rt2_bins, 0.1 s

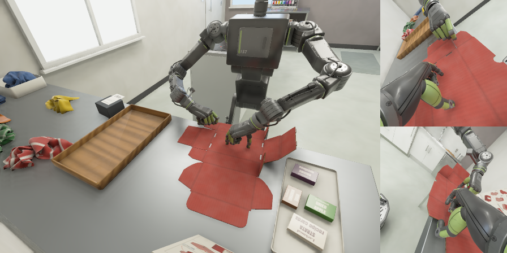R 439 -123 871, 1 29 -96, 5 95 29, 28, tips 16 17 108, 17 75 107, 6 44 74, -10 40 66, -21 39 60. L 532 41 876, 1 0 -100, -12 99 0, 52, tips 15 -1 124, 15 -91 125, 6 -44 74, -9 -40 66, -22 -39 60. Base. Camera 1168 131 1450, -71 -36 -60, -41 91 -6

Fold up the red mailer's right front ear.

0 128 129 132 142 126 128 194 128 128 128 128 128 128 128 128 128 128 128 128 128 128 128 128 128 128 128 128 128 163 128 125 128 128 131 128 128 128 128 128 128 128 128 128 128 128 128 128
